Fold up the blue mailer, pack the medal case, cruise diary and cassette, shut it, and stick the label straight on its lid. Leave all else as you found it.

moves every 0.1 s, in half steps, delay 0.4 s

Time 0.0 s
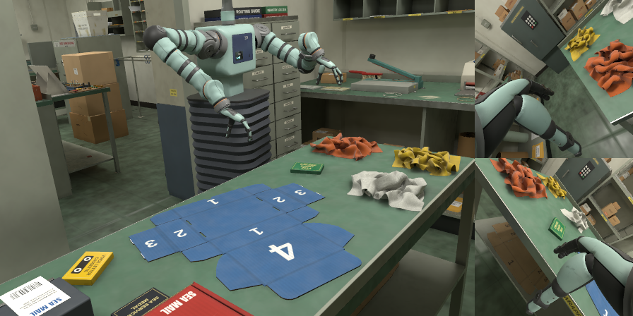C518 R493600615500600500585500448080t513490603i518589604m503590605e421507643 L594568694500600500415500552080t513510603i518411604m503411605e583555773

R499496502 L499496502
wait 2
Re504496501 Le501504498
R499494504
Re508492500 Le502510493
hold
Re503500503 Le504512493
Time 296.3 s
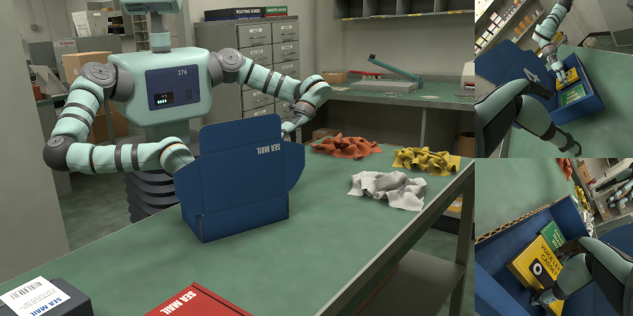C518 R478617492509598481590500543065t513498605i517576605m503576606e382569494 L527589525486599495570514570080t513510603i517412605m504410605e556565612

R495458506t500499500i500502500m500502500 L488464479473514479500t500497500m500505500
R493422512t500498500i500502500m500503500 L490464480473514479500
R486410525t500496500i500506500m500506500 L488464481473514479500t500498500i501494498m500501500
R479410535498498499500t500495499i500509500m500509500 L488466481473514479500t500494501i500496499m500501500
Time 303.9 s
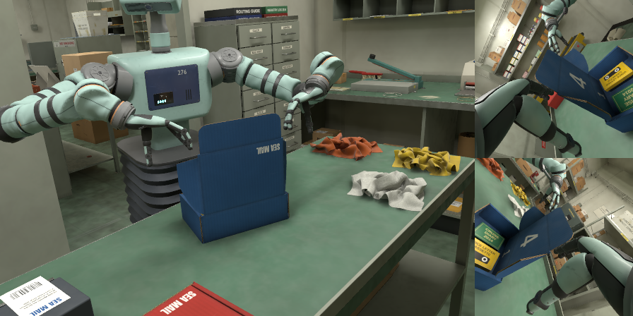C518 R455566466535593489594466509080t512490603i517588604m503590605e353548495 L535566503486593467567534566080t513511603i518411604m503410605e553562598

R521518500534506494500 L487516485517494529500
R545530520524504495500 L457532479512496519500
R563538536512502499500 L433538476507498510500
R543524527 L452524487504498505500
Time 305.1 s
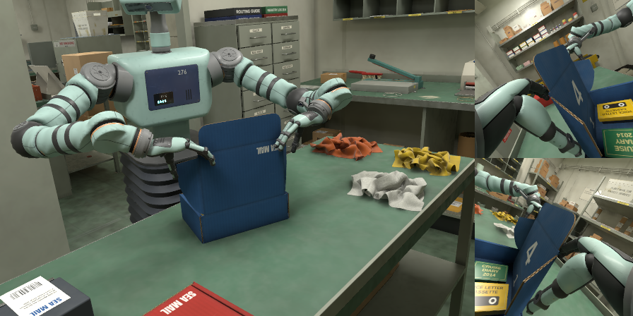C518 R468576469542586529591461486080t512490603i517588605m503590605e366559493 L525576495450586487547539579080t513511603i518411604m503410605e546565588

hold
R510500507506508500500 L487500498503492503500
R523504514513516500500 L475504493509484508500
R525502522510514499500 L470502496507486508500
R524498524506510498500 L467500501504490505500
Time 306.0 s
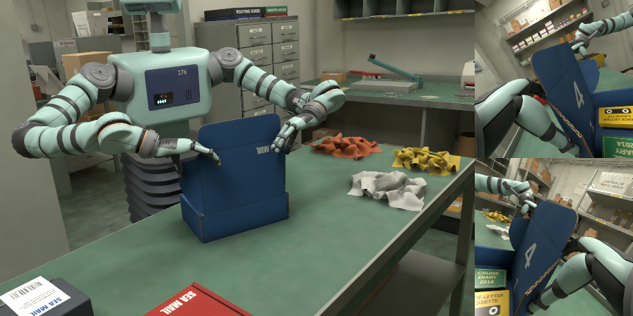C518 R472577471544584531589462476080t512489603i517588605m503590605e366559493 L521577494448584486538538584080t512511603i518411604m503410605e546567589

R490504536480486487500t502503501 L480506533477514492500t501496501
R490506536477486486500t502504501 L482508532477514492500
R489510532480490487500 L484510532477512494500t501496501
R486512529482492487500t502504502 L487512529478508496500
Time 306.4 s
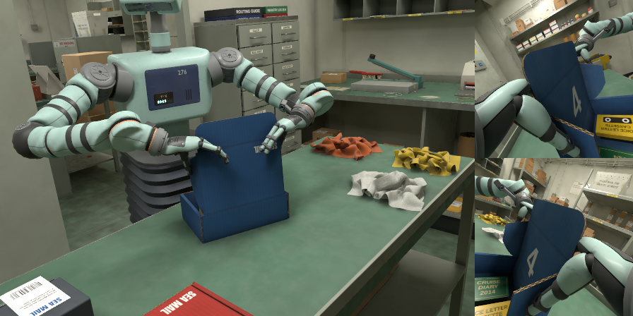C518 R475577476547583530587460473080t512487602i517588605m503590605e366560493 L514577494447583483535540585080t512513602i518411604m503410605e545570591

R487514527483492486500 L487514529478506496500t502497501
R487514527483494486500t502503501 L487514529478508496500
R487516527482494487500 L489518528478508496500
R487520527482492489500 L491520528477508494500
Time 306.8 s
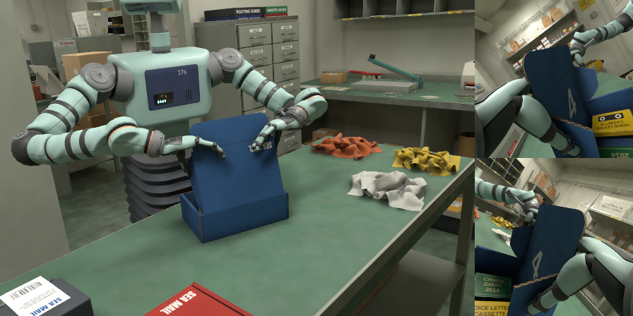C518 R473579483553582521585448489080t512488603i517588605m503590605e361566497 L510579501450582473546552573080t512511603i518411604m503410605e544577597

R486522525482492489500 L491520526479508493500
R488522524480492487500 L491522526479508493500
R488522522480492487500t501501500 L493524525477508492500t501498500
R489524520480492489500 L494526523477508492500
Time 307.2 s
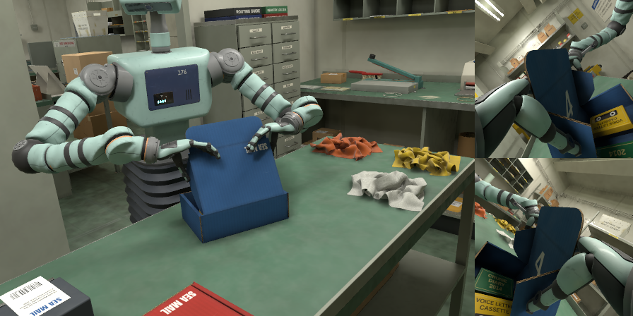C518 R470583488561578513579439501080t513490603i517588605m503590605e357573503 L508583506451578462551561560080t513510603i518411604m503410605e540585604

R489526520480492489500t501501499 L493526521479508492500t501498500
R488518516481492491500i501501499 L493524519481506491500t501498500
R479472508490494501500 L495514512488504495500t501497500
R473422501501494510500t503503501
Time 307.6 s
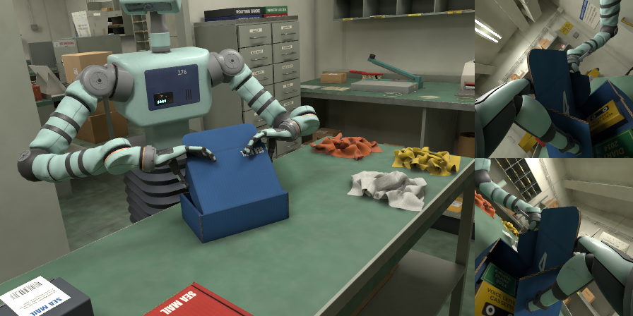C518 R467588493567574506573433515080t513491603i517589604m503590605e355582511 L506588511453574452558567546080t513509603i518410604m503410605e536592610

R490408509507492523500t499500501 Li500502501
R511414522511490530500t498499501i500503499
R523422531511488532500t498498500i500503499 Li501503501
R534430538511488532500t499497500 Li501503501
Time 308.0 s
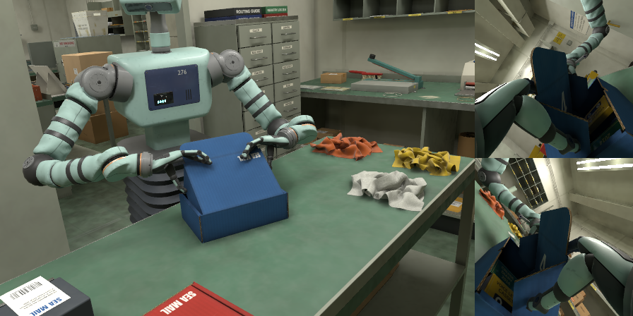C518 R464589495570571500568432528080t514492603i518587605m503590605e353585516 L505593514455570444564569534080t513507603i517409604m503410605e531596614

R550448550510492528500 Li501504501
R565468560508494521500
R575492566503496512500
R573514566 Li501504502
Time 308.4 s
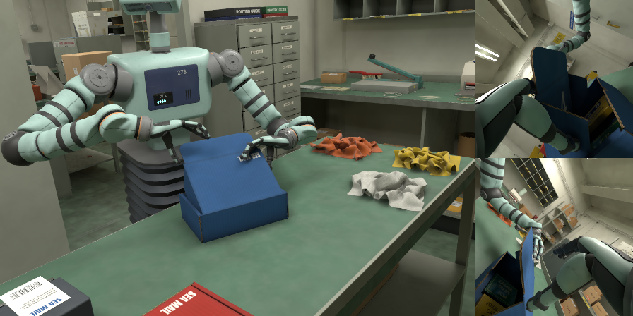C518 R465571499554584510579446529080t513491604i518588605m503590605e354563499 L505593514454570445564569534080t514507603i517409604m503410605e531596613

R538534558
R499546546
R487532529
Lt500501501i500499500
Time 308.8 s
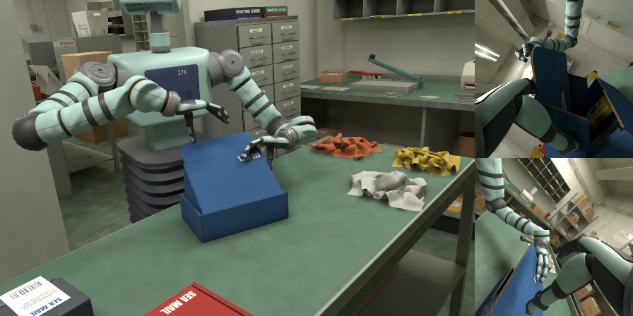C518 R478565512538591517586458531080t513489603i518588604m503590605e372553489 L505593514454570445564569534080t514507603i518410604m503410605e531596613

R499500502502500499500 Li499497499
Rt502500500 Lt499501500
Lt499499500
Lt499502500
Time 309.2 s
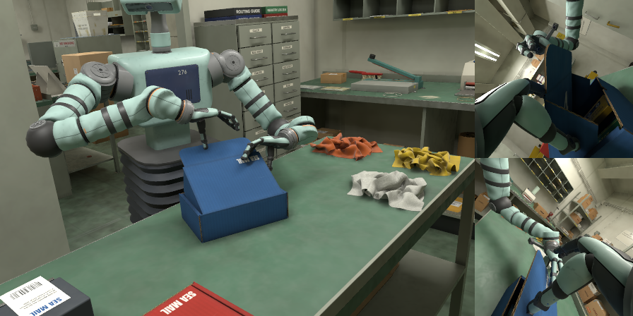C518 R482573521538591517585458531080t512489603i518588604m503590605e376558490 L505593514454570445564569534080t514506603i518414605m503410605e531596614

hold
Rt502501501 Lt500503500
hold
hold
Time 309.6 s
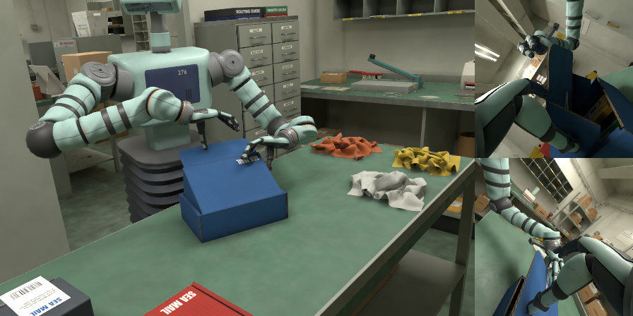C518 R482573521538591518585458531080t512489603i518588604m503590605e376559490 L505593514454570445564569534080t513508603i518411604m503410605e531596614

R494520514t502501500 L522466481505496494500
R488542524 L540438459510492491500
R487550527 L533450449516486485500
R486550525 L520476448521482479500
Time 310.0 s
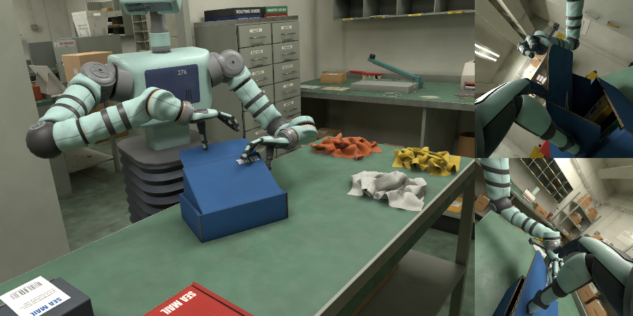C518 R482573521538591518585458531080t513489603i518588604m503590605e376559490 L505593514454570445564569534080t513511603i518411604m503410605e531596614

R487550520 L514488448523480479500e520456448
R492550515 L510492449525480478500
R493550512 L508494450525480478500
R495546512 L508494450523480479500
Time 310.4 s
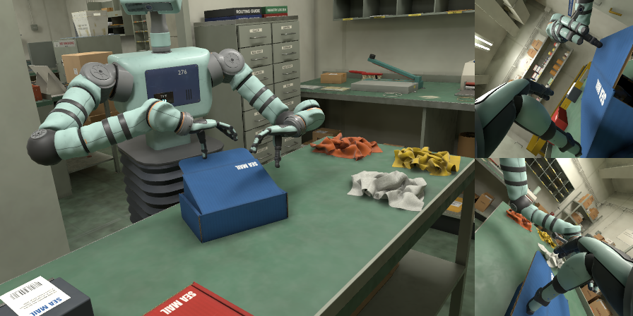C518 R480581525538591518585458531080t513490603i518588604m503590605e374564493 L512585507462577448566562543080t513511603i518411604m503410605e538588606

R496526507t501499500 L508496450522480477500
R499506504 L505498453524480476500
L493504462523480479500
R499498502 L481510472524478481500
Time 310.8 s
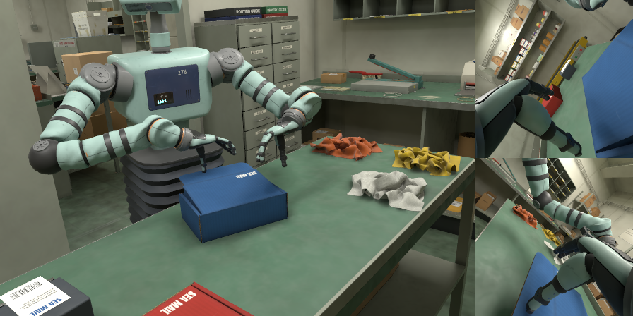C518 R478594528538591518585458531080t513490603i518588604m503590605e371572497 L516584494485591462566538564080t513511603i518411604m503411605e542577594

L466520485524476481500
Rt501499499 L453528495524476481500
L444532502522478483500
Rt500499499 L441534505522478483500
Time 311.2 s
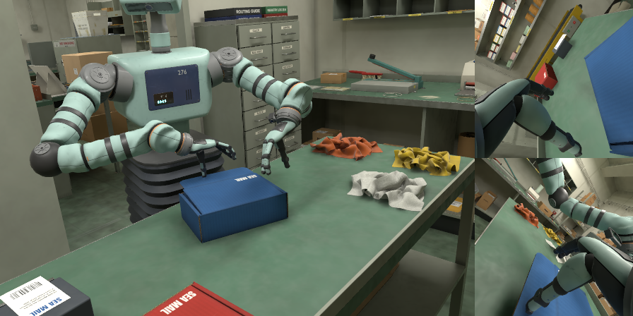C518 R478597529538591518585458530080t514490603i518588604m503590605e371574499 L517586484505598479559514579080t513511603i518411604m503411605e541566581

L442540507522476483500
Rt498498499 L448546507521478486500
Rt497497498 L462548507516486489500
Rt500496498 L478544509507492496500
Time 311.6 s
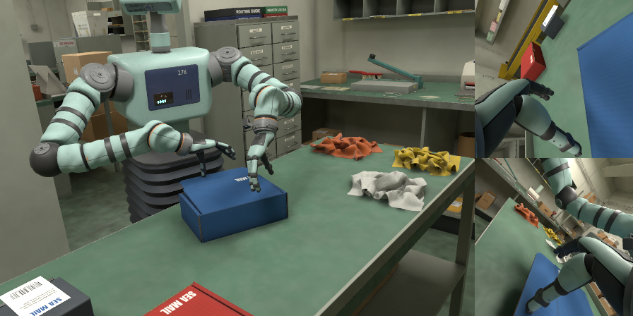C518 R478597529538591518585458530080t514489603i518588604m503590605e371574499 L507593483520598499545492589080t513511603i518411604m503411605e536562572

Rt498497498 L489530514
Rt500497498 L495514518500500500500
Rt503498499 L498502513
hold
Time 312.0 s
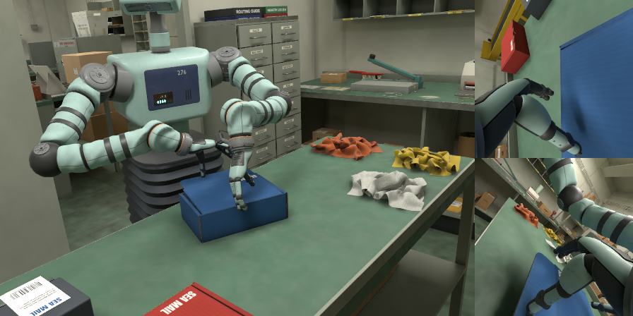C518 R477597529539591518585458530080t512488602i518588604m503590605e371574499 L497604485529594516530475592080t513511603i518411604m503411605e526562565

Rt502502502
Rt500503503
R501500504t499504503
R502514506t499504502 L502498506498504499500
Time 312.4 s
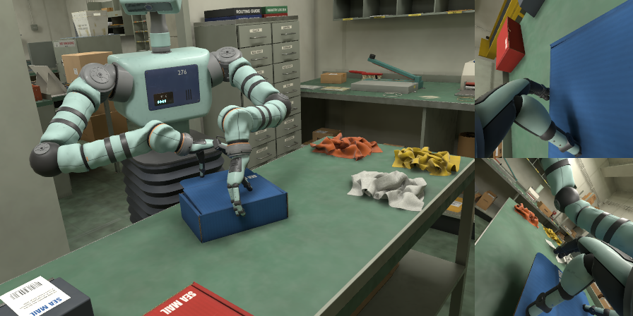C518 R478597529538591518585458530080t513485600i518588604m503590605e371574499 L496607487529594516530475592080t512511603i518411604m503411605e525564566

R502528506t501504501 L503498510498506499500
R502536506t500504501 L502498508498504499500
R501540504
R500536506498498499500
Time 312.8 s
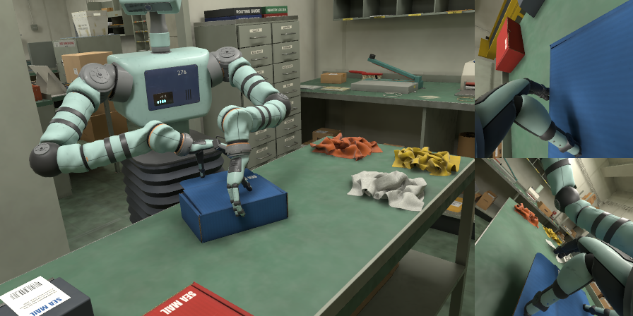C518 R478597529538591518585458530080t514487602i518588604m503590605e371574499 L496607487529594516530475592080t512511603i517411604m503411605e525564566

R498530509498496499500 Li501502501
R497526511498494499500
R497522511497494497500t499500500 L501496502502500499500
R501510504497494497500t497500500 L499494502509502495500
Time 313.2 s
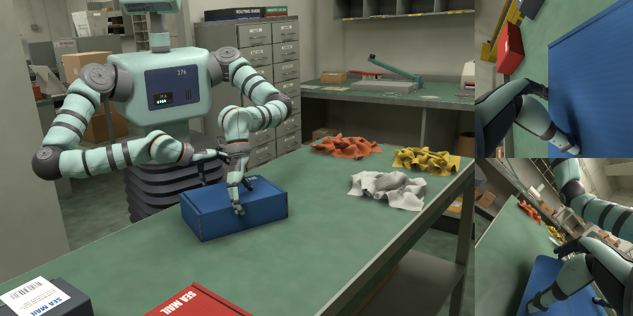C518 R478605529538591517585458531080t513490603i518588604m503590605e370577501 L496607488530594514532476592080t513511603i517410604m503411605e526565567

R505498494497496497500t496500499 L498490501514504490500i501503501
R505492490495496497500t494499499 L497490497517504487500i502503501
R505490490495494497500 L495490497517504487500
R505484490495494497500t490499499 L496492499515506487500
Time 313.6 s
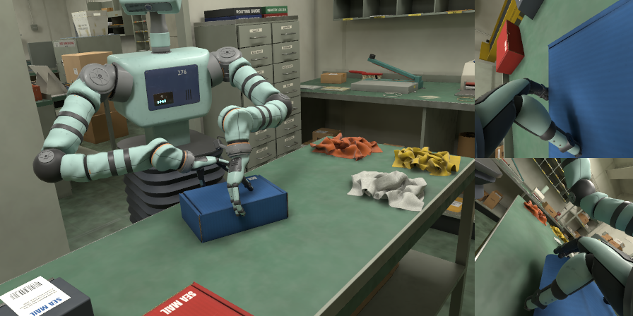C518 R477611531538591517584458535080t516491604i518588604m503590605e370580503 L496607487531594515532475591080t513511603i517410604m503411605e526565566

R507476488493492496500t489499499 L496492499514510485500
R507472488491492496500t488500499 L494492502512512484500i503505502
R507472488491492496500t488501499 L494494502512512484500
R507472488491492496500t488502500 L496494501510514485500i504506502
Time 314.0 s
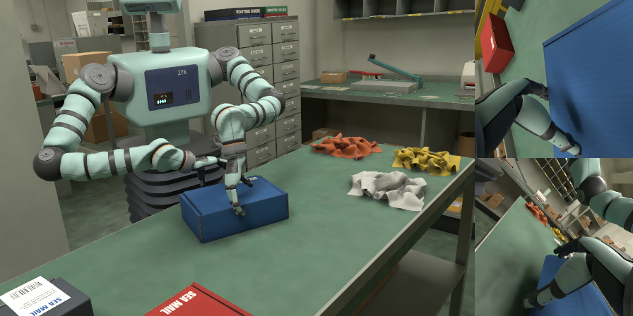C518 R478610529539591516582458538080t521490603i518588604m503590605e371578501 L496605487540588526531461586080t513511603i516409603m503411605e521560561

R507472490489492497500t487503500 L497496503510516485500i505506502
R507472490489492497500t487503500 L495496504508518485500
R507474488488492495500t489504500 L497496503508518483500
R512478478486490494500t491504500 L497498503506518484500i505503501
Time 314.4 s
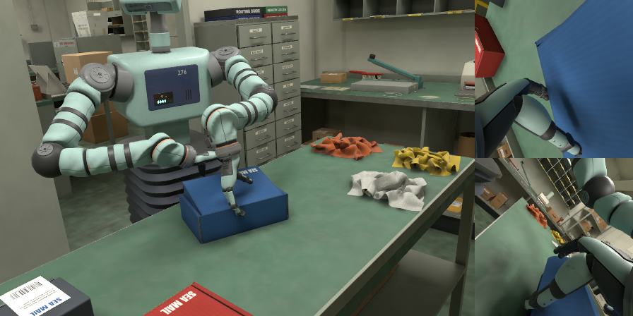C518 R479605527541590513579458544080t518491603i518588604m503590605e372575499 L496604486552580530531449580080t513511603i516409603m503411605e514556556

R516486468486490494500t494504500 L497498505504516486500
R512492478491494496500t496503500 L499498504504510493500i505501500
R507494494t497502500 Li504501500
Rt498501500 Li503501500
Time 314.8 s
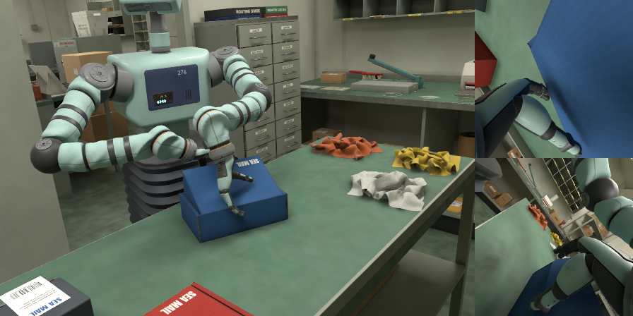C518 R480600523543590508576460552080t510494603i518588604m503590605e373571496 L496603485564571528534441573080t513511603i517413605m503411605e510554554

Rt499501500 Li502503501
Rt500500499 Li501504501
Rt500499499 Li501505501
Rt500498499
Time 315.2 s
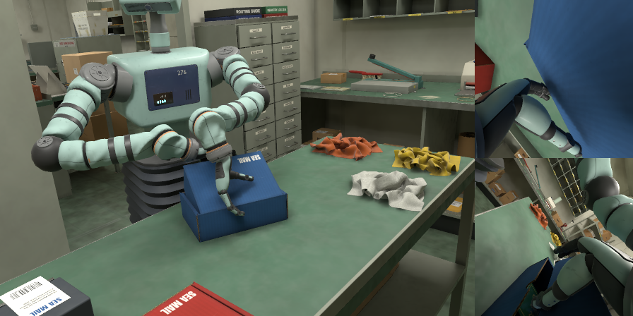C518 R482599519544590505573461556080t509496604i518588604m503590605e375569495 L496603485569568526535438571080t513511603i519415605m503411605e508554554

Rt500497499 Li501505501
Li500505502
Li500506502
hold
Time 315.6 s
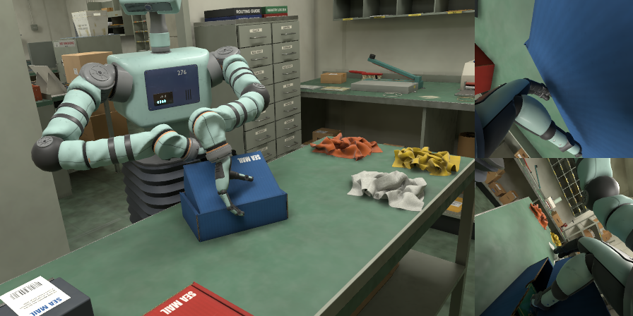C518 R482599519544589505573461556079t512497603i518588604m503590605e375569495 L496603485569568526535438571080t513511603i519417605m503411605e508554554

Rt498498500 Li500503500
Li500501500
Li500499499
Li500499500
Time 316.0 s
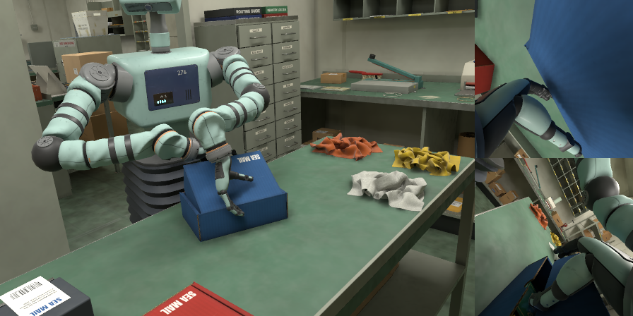C518 R482599519544589505573461556080t514496603i518588604m503590605e375569495 L496603485569568526535438571080t513511603i518420607m503411605e508554554

hold
Li501501500
Li501500500
hold
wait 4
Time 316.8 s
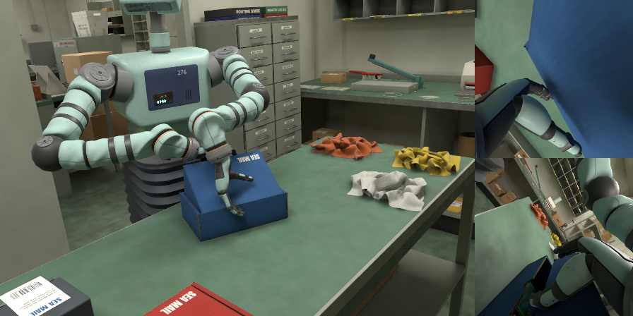C518 R482599519544590505573461556080t514496603i518588604m503590605e375569495 L496603485569568526535438570080t513511603i518420606m503411605e508554554

hold
hold
Rt497499499
hold
hold
hold
Li500499500
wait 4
Li501499499
hold
hold
R499498504498500499500 L501498504497494505500i501499500
R498498507 L502498506495488512500i501500500
R500498506498500499500 L502500508494486516500i501502501
L502500508493484519500
R501498504 L502500508491482519500i500503501
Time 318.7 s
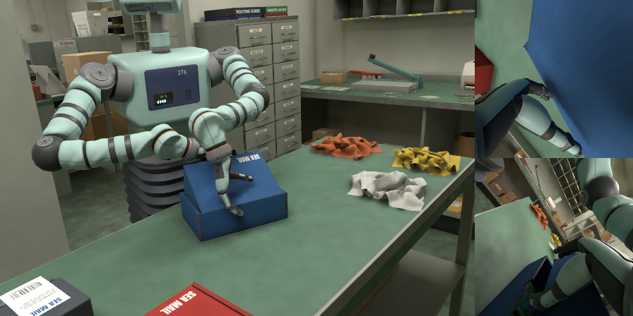C518 R482599519545589505573461556080t514496603i518588604m503590605e375569495 L496603485568568526535438571080t513511603i517418605m503411605e508554554

L502500508491484519500i500503501
L504500507489488518500i500504501
L504502507487490514500
L505504509487492514500i500501500
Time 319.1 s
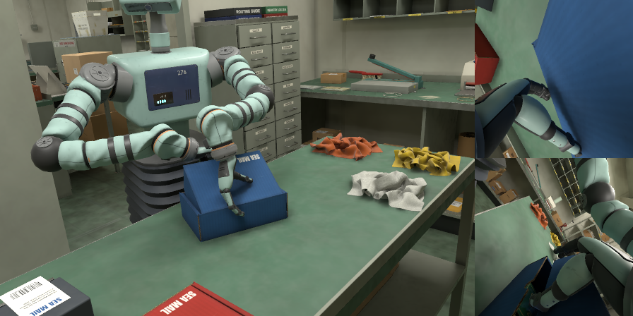C518 R482599520545589503573461557080t513496603i518588604m503590605e375569495 L496604486556578530533446578080t513511603i518418606m503411605e512555555

L505506511486492515500t506497501
Rt497499500 L505510511482494516500t507496502i500499499
L505510511478496517500t507495502i500499500
R500496506t496499500 L505510509479498514500t506495502i500499500
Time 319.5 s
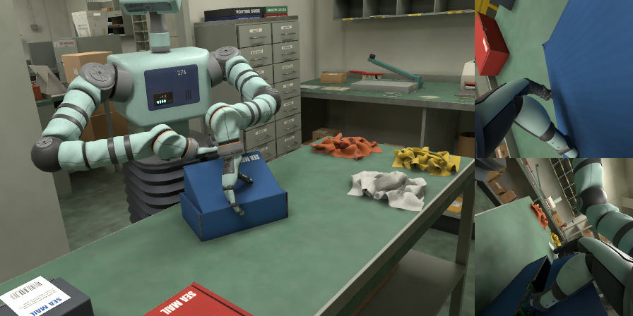C518 R482599520545589503573461556080t514496603i518588604m503590605e374569495 L496604486543586528532457585080t508513602i518421607m503411605e517558558

R498496509 L505512509482500511500t507494502
R500496506t493500499
L506508505495500504500t508494503
Rt491500499 L504508505t507494502
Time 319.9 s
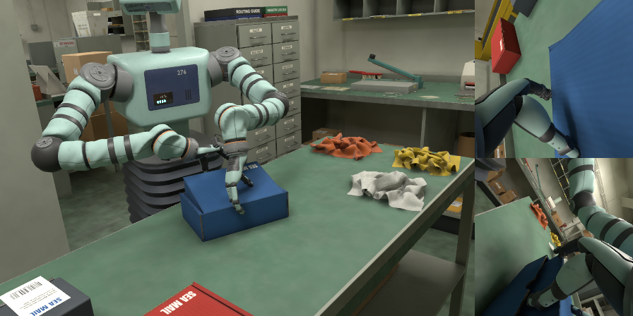C518 R482599520545589503573461556080t516495603i518588604m503590605e374570495 L496605487532593517532472590080t510513602i517420606m503411605e524562564

Rt490500500 L504508505496500501500t507493502
hold
Rt489500499 Lt508493503
Rt488500499 Lt508493503
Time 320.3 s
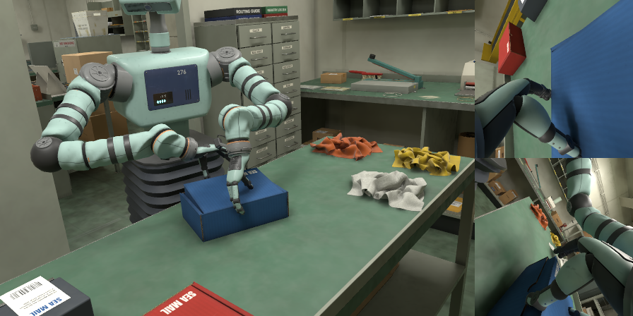C518 R481599521545589503573461556080t518495603i518588604m503590605e374570496 L496606487529595513533477592080t512513602i517419606m503411605e526565567

Rt487500499 Li500501500
Rt487500499
Lt508493502
Rt487501498
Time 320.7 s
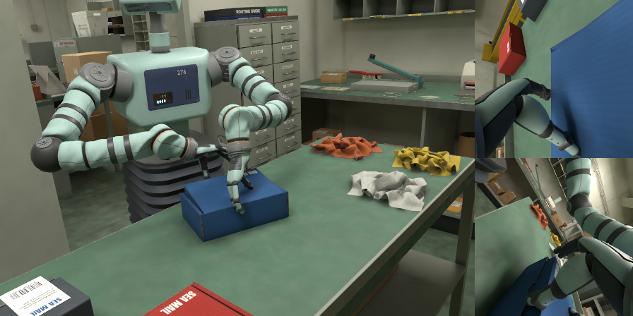C518 R481599521545589504573461556080t517495603i518588604m503590605e374570496 L496606488529595513533478592080t512512603i517419606m503411605e527565567

Rt486501498 Lt508492502i501503501
hold
hold
Rt486502499 Li502503500
